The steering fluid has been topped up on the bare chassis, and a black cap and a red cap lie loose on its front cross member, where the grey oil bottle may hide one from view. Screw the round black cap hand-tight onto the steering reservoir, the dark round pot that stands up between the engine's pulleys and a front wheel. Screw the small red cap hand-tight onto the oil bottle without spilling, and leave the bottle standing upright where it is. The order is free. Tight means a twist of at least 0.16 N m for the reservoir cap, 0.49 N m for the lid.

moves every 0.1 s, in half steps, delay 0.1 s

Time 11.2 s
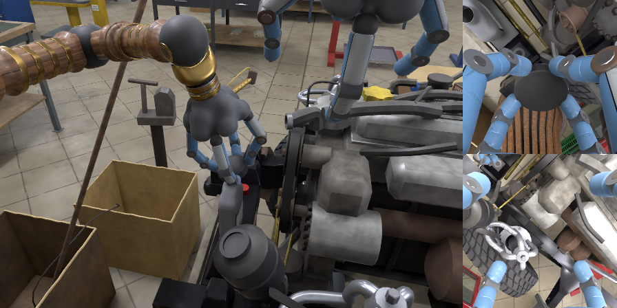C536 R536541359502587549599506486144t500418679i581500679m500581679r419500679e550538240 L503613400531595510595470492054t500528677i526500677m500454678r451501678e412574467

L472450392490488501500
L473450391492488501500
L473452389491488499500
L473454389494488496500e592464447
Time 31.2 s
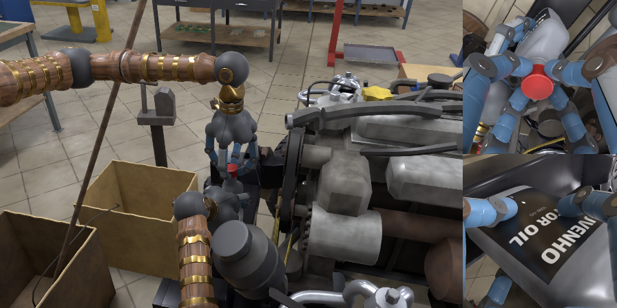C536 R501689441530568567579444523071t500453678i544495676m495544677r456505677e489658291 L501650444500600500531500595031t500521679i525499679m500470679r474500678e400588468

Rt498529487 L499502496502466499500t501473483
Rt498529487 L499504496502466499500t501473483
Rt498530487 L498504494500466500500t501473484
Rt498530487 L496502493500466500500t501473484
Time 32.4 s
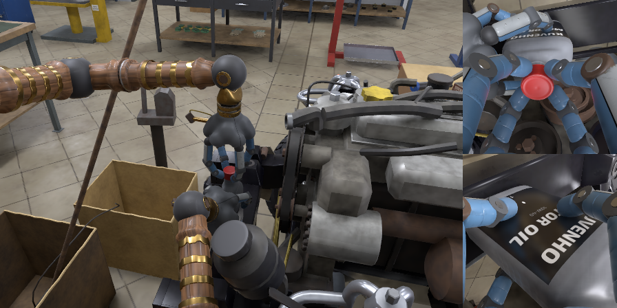C536 R501689441530568567579444522071t500453678i544495677m495544677r456505677e489658291 L500652444500600500454500589031t500521679i525499679m500470679r474500678e399594466

Rt498530487 L501502496502466499500t501474484
Rt498530487 L500504494502466499500t501474484
Rt498530487 L498502494500466500500t501474484
Rt498530487 L496500495500468500500t501474484
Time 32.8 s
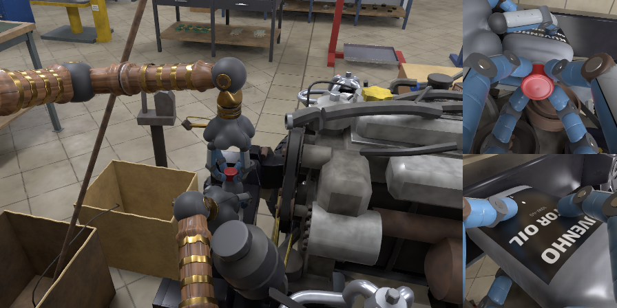C536 R501689441530568567579444523071t500453678i544495677m495544677r456505677e489658291 L500653443500600500433500574031t500521679i525499679m500470679r474500678e399597465

Rt498530487 L496498495500468500500t501474484
Rt498530487 L499498496500474500500t501474484
Rt498530487 Lt501474484
Rt498530487 Lt502474484r537498475
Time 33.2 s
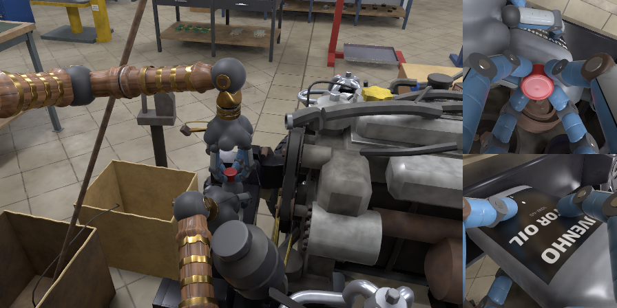C536 R501689441530568567579444523071t500453678i544495677m495544677r456505677e489658291 L500654443500600500419500558031t500521679i525499679m500470679r474500678e399599464

Rt498530487 L499498496t502474484
Rt498530487 Lt502474484
Rt498530487 L499500496t502474484
Rt498530487 L499504496t502474484
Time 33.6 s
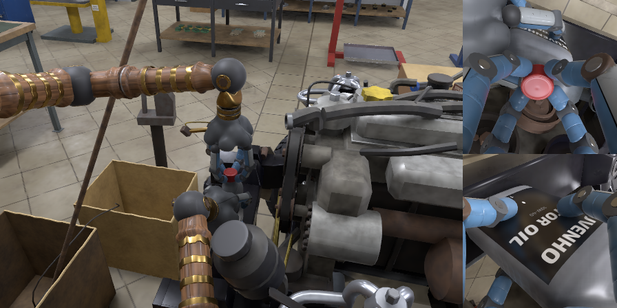C536 R501689441530568567579444523071t500453678i544495677m495544677r456505677e489658291 L500654443500600500419500558031t500521679i525499679m500470679r474499678e399599464

Rt498530487 L499508498t502474484
Rt498530487 L499508498t502474484
Rt498530487 L499506496t502474484i458497471
R499498498t498530487 L499498496t502474484
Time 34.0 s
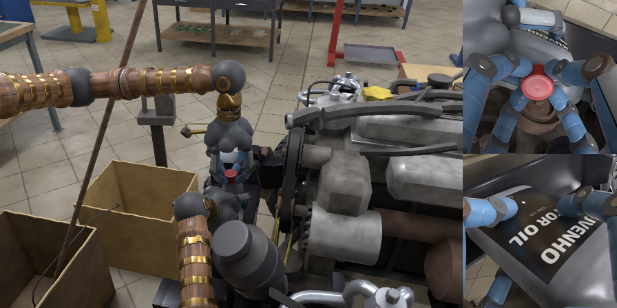C536 R501689441530568567580444522071t500453678i544495677m495543677r456505677e489658291 L500655443501600500419501558031t500521679i525499679m500470679r474500678e399600464

Rt498530487 Lt502474484
Rt498530487 L499498498t502474484i457497469
Rt498530487 Lt502474484i458497470
Rt498530487 Lt502474484
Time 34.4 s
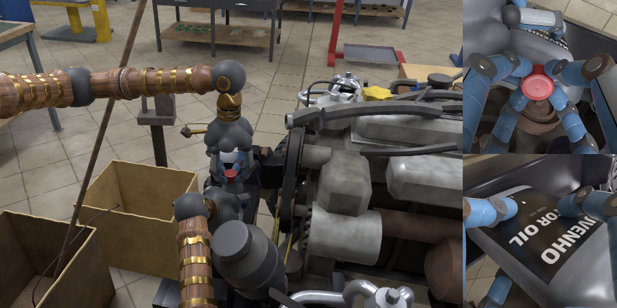C536 R501690441529568567580444522071t500453678i544495677m495544677r456505677e489658291 L500655443500600500419501558031t500521679i524499679m500470679r474500678e399600464

Rt498529487 Lt502474484
Rt498529487 L499498496503510501500t502474484
Rt498529487 L499498498503536501500t502474484
Rt498530487 L500498500501562502500t502479488i463497476m501539477r531498481
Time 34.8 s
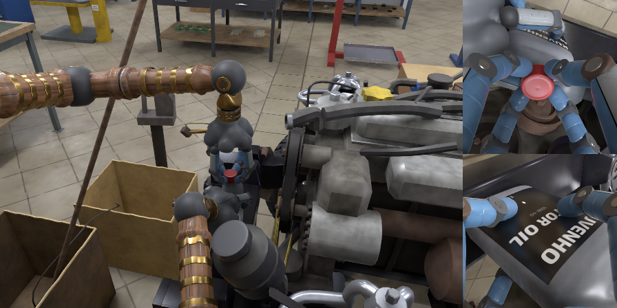C536 R501690441530568567580444522071t500453678i544495677m495544677r456505677e489658291 L500655443500600500423500564031t500521679i524499679m499470679r474500678e399600464

Rt498530487 L500498500500580500500t502481489i466497478m502536479r528498483
Rt498529487r534474482 L502498499502590499500t502477487i460498473m502541475r534498479
Rt498529487 L504498499503594501500t502474484i457498469m502545469r537498475
Rt498529487 L503498497501594502500t502474484m502545470
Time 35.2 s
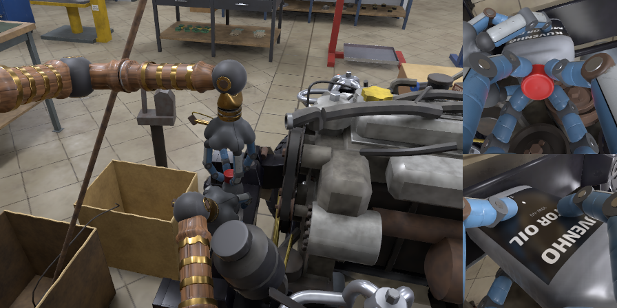C536 R501690441530568567580444522071t500453678i544495677m495544677r456505677e489658291 L501655444500600500475500597031t500521679i525499679m499470679r474500678e399594466

Rt498529487 L503500497500594500500t502474484m501544471e508480504
Rt498530487 L501498497500594500500t502474484i458497470
Rt498529487 L501498497500592500500t502474485
Rt498529487 L503498495502592499500t502474484i457498469r537497475
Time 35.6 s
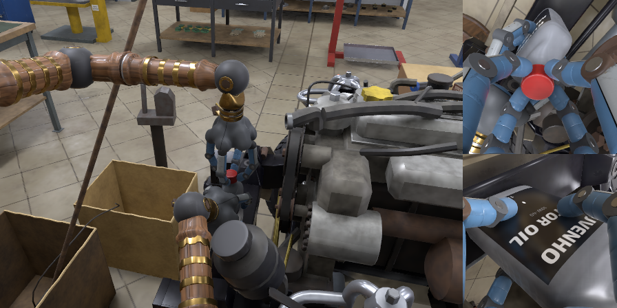C536 R501690441530568567580444522071t500453678i544495677m495544677r456505677e489659291 L501655444500600500545500589031t500521679i524499679m499470679r474500678e400588468

Rt498529487 L503498495502594499500t502474484
Rt498529487 L503500495500594500500t502474484e504490501
Rt498529487 L500500494500592500500t502475485m502544471
Rt498529487 L500498494500592500500t502475485i458498470
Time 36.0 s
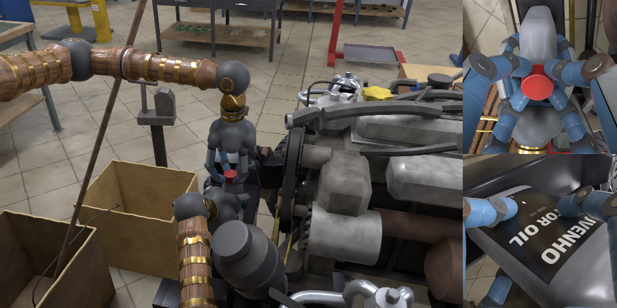C536 R501690441530568567580444522071t500453678i544495677m495544677r456505677e489658291 L502655443500600500593500537031t500521679i524499679m499470679r474500678e401583469

R499496496t498529487 L500500494500594500500t502475485
Rt498529487 L500500494500594500500t502475485
Rt498529487 L498500492500594500500t502475485e504492501
Rt498529487 L496500493500594500500t502475484
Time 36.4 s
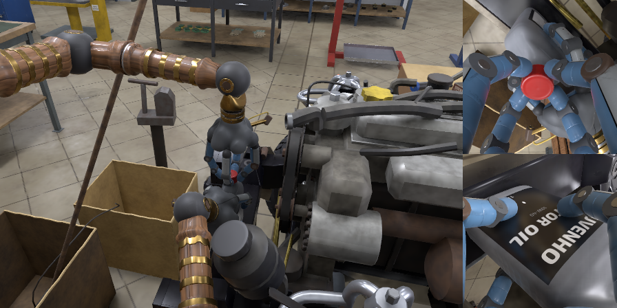C536 R501690441530568567580444522071t500453678i544495677m495544677r456505677e488658291 L502655442500600501594500467031t500521679i524499679m500470679r474500678e402579469

Rt498529487 L496500495501592502500t502475485i458498471
Rt498529487 L496500495501592502500t502475485
Rt498529487 L496500495498594501500t502475485i458498470
Rt498529487 L494500496498594501500t502475485e500498500
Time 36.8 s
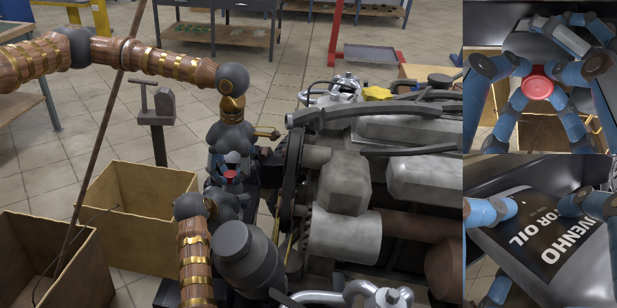C536 R501690441530568567580444522071t500453678i544495677m495544677r456505677e489659291 L502656441500600501549501413031t500521679i524499679m500470679r474499678e402575470

Rt498529487 L495500497501590502500t502475485i458498471
Rt498530487 L497500497501580502500t502475485
Rt498529487 L497500497500568500500t502475485
Rt498529487 L495500497500556500500t502475485
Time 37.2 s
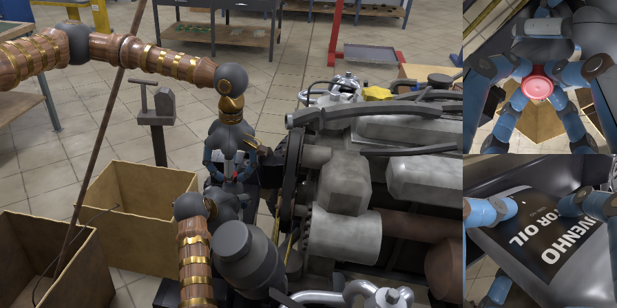C536 R501690441530568567580444522071t500453678i544495677m495544677r456505677e488658291 L501656441500600500486500401031t500521679i524499679m500470679r474500678e402573470

Rt498529487 L496500499501548502500t502475485i458498470m502544470
Rt498530487 L497500499501544502500t502475485m504545470r537495475
Rt498530486 L497500499501544502500t502475485i458501469
Rt498530486 L497500499501544502500t501475485i459503470m509545470r538492475
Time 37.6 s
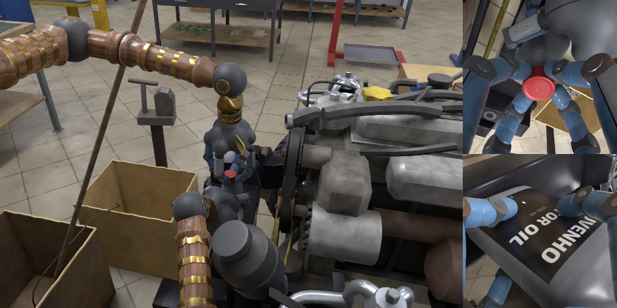C536 R500689441530568567580444522071t500453678i544495677m495543677r456505677e488658291 L501656441500600500452501412031t500521679i522495678m494470679r472503678e401571470

Rt498530487m525466482 L497500499500544500500t501475485i459505470r538490475e502504499
Rt498530487 L496500501500546500500t501476485i460507470m514544470
Rt498530487 L496500501500542500500t501475485r539487474
Rt498530487i469526484 L498500501500530500500i461511471m518544470r538485474
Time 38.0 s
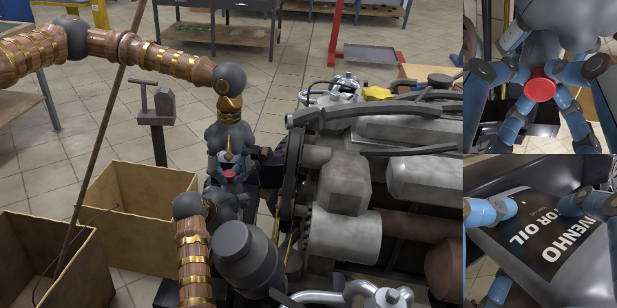C536 R500689441530568567580443521071t500453678i545495677m495543677r456505676e488659291 L500656441500600500426500432031t500521679i521491677m489470679r472506678e401570470

Rt498530487 L499500498501520502500i461514471m519544470r538483475
Rt498530487 L499500498503518501500i462516472m520544470r537481475
Rt498530487 L498498501502518499500i463517473m521544470r537480475
Rt498530487 L498498501500518500500i463518473m522544470r537479475
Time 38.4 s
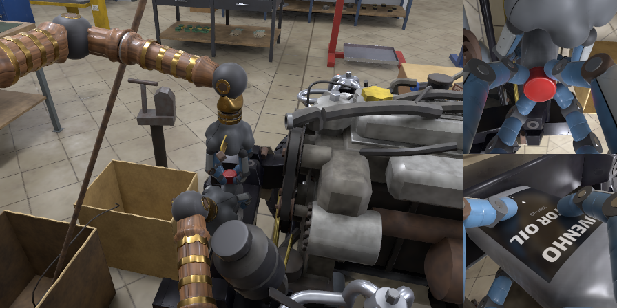C536 R501689441531568566580444521071t500452678i545495677m495543677r456505676e488658291 L500656441500600501417500444030t500521679i521491677m489470678r472507678e402569470

Rt498530487r533474483 L498500501500518500500i463519473m523544470r537478475
Rt498530487 L497500499500518500500t499475485i463520473r537477475
Rt498530487 L497500499500518500500t499475485i463521473m524544469r537476474
Rt498530486 L498500501500520500500t499475485i463522473m525544469r537475474
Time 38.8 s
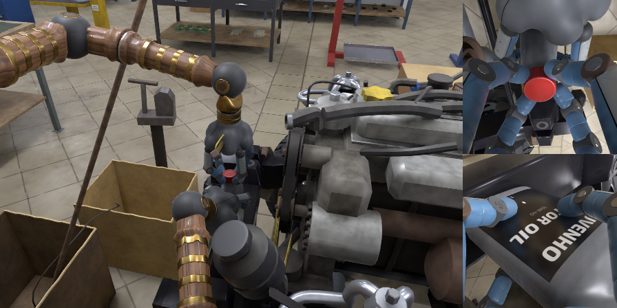C536 R501689441531568566580444521071t500452678i545495677m495543677r456505676e488658291 L500656442500600500412500452030t500521679i521491677m490470678r472506678e401569470

Rt498530486 L498500501502520499500t499475485i463523473m525544469
Rt498530487 L497500499503520501500t498475485i462523472m525544469
R499498498500500500500t498530487 L499498498500498500500t498474485i462524472m526544469r536476475
Rt498530486 Lt498474484i463525472
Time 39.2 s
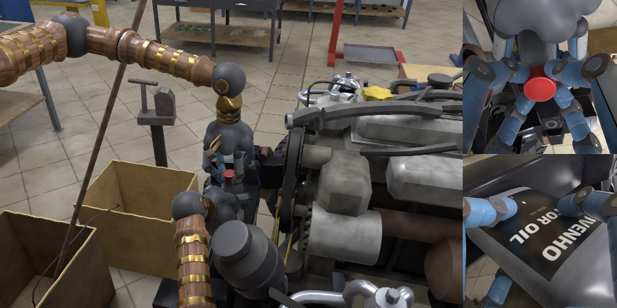C536 R501689441532568566580444519071t500452678i545495677m495543676r456505676e488658292 L500656442500600500408500460030t500521679i521492678m491470678r472506678e401568470

Rt498530486 Lt498474484i462525472
Rt498530486 Lt498473483i462524471m519544469r537476474
Rt498530486 L499498496t498473483i461525471
Rt499526489i470518486m517467484r532483486 Lt498476486i463518473m511542472r536484476
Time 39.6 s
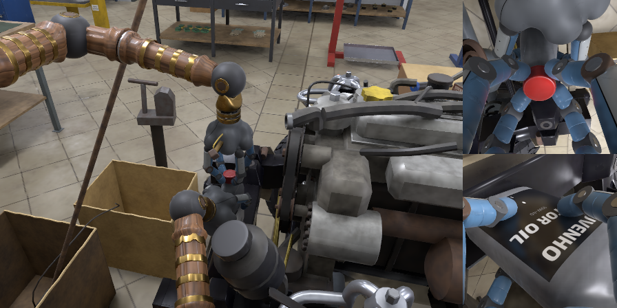C536 R501689441533568565581444518071t500452678i545495677m495543676r456505676e487659292 L500656442501600500411500455031t500521679i523494678m497470679r473505678e401568471

Rt499511497i487507496m507486496r514494496 L499498496500498500500t499490495i483508492m507518492r516494493
Rt500499500i501500500m500500501r500500501 L499498498500486500500t500501500i500500501m501500500r500499500
R499496496t500499500m501501500r499499500 L499496498502488499500t500501500i501500500m501499500r499499500
R499498496t500498500i502501500m501502500r499499500 L497496499t500501499i501500499m500499499r498499499
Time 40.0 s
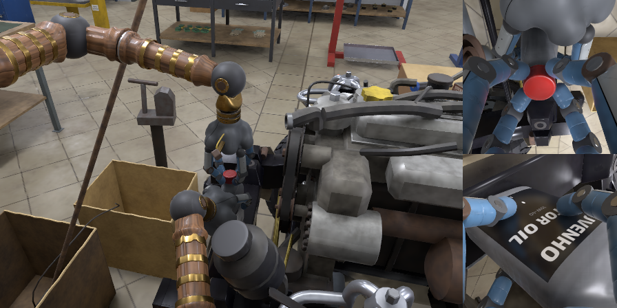C536 R501689441532568566580444519074t500451679i545493677m494544677r455506677e488659292 L500655442501600500415501448035t500523680i524493680m497469680r471506679e401569471

Rt500498499i502502500m501502499r499499499 L493484504504506494500t500501499i501501499m500499499r498499499
R499498496t500496500i505502500m502505500r496498500 L487468511508510485500t500504499i504501499m501497499r496499499
Rt500489500i514505501m504515501r486495501 L475444512514504477500t500513499i511504499m502490500r490497501
R496494495t500482500i521506501m504519502r480495502 L466424511522494470500t500518499i517506498m502486500r485496501e421464510
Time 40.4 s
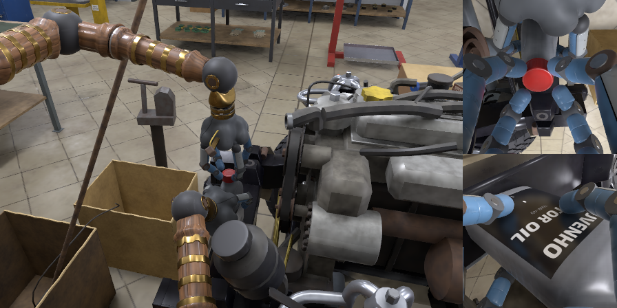C536 R501689441531568566580444520081t500447678i550494677m495548677r452505677e488659291 L499651444509600504414509451040t500527679i529494679m497467679r468505678e396566472

R493484485t500481500i523505501m504521502r478496502 L464412512521486472500t500518500i519506499m502484500r483497501e422464506
R491474471t500483500i520502500m503520501r480498501e495506485 L464412512514482479500t500510500i512503500m501491500r489498500e435464502
R489462459t500486500i516501500m501518500r482499500e490504476 L466410517508480487500i504501501m501497500r496499500e445462499
R487452452e487508473 L466412519501480491500i500500501m500502500r501499500
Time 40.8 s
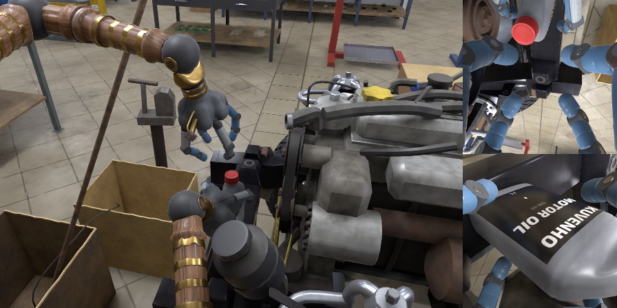C536 R499685437531568566580444520128t500425679i575499679m500572679r427500679e487660289 L491632448525595519423532445074t500546679i547500678m500452679r452501679e379558473

R481452447m500507500e485516473 L472432517497486497500
R479450448e484512476 L481452514496492501500m500502500
R482460457498500501500 L492476507498494501500r501500500
R483474468496500499500 L498492501
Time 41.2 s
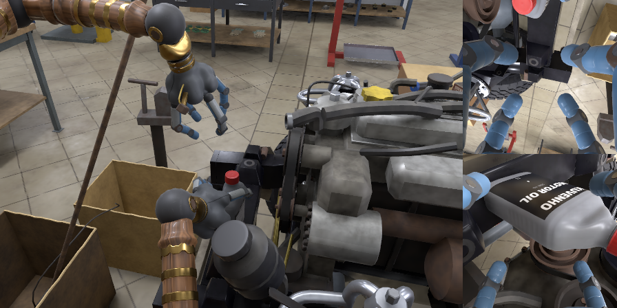C536 R495674426531568567580444521144t500418678i582500679m500582679r418500679e483663282 L486619452526594521430533437072t500546678i546500679m500454679r453500679e370551472

R488486481
hold
hold
R499498498
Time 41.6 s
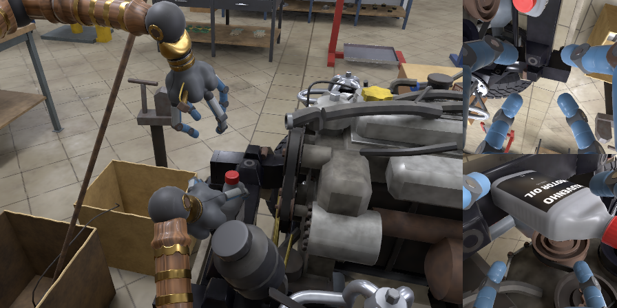C536 R493672423531569565580444522144t500418678i582500679m500582679r418500679e482664281 L486619452526594521430533436072t500546678i546500679m500454679r454500679e370550472

L499498496
hold
hold
R499502498 L499500496
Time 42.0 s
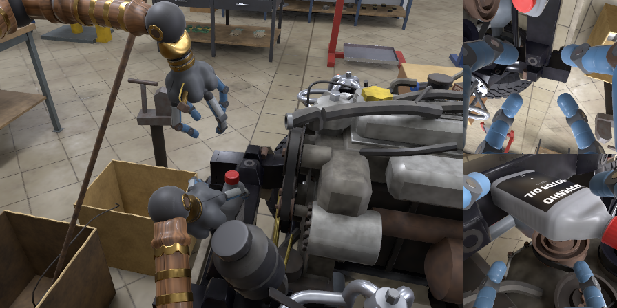C536 R493672423531569565580444522144t500418678i582500679m500582679r418500679e482664281 L486619452526594521430533436072t500546678i546500679m500454679r454500679e370550472

hold
hold
hold
hold
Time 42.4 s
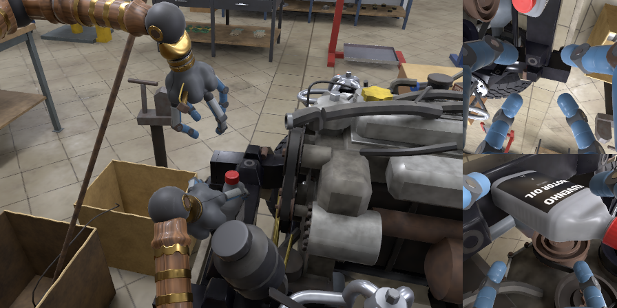C536 R493672423531569565580444522144t500418678i582500679m500582679r418500679e482664281 L486619452526594521430533436072t500546678i546500679m500454679r454500679e370550472

hold
hold
hold
hold
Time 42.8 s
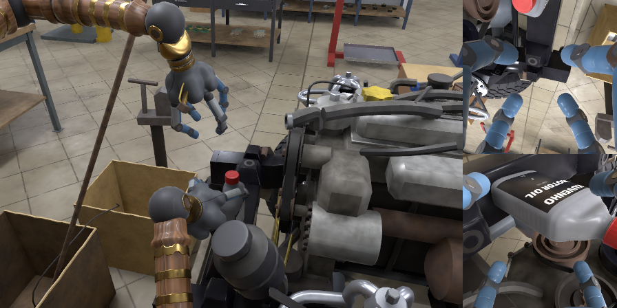C536 R493672423531569565580444522144t500418678i582500679m500582679r418500679e482664281 L486619452526594521430533436072t500546678i546500679m500454679r454500679e370550472

hold
hold
hold
hold
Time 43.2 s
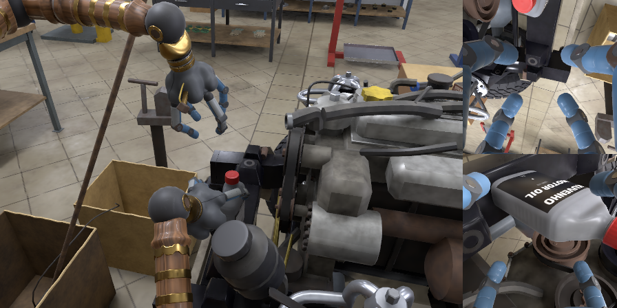C536 R493672423531569565580444522144t500418678i582500679m500582679r418500679e482664281 L486619452526594521430533436072t500546678i546500679m500454679r454500679e370550472

hold
hold
hold
hold
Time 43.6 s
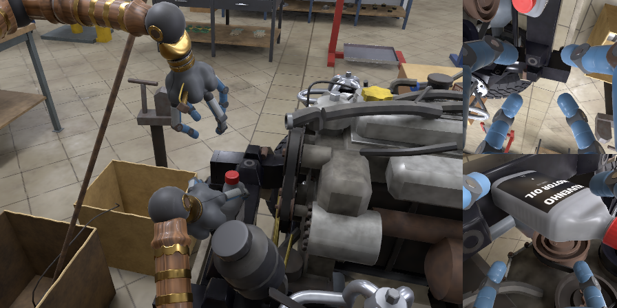C536 R493672423531569565580444522144t500418678i582500679m500582679r418500679e482664281 L486619452526594521430533436072t500546678i546500679m500454679r454500679e370550472

done
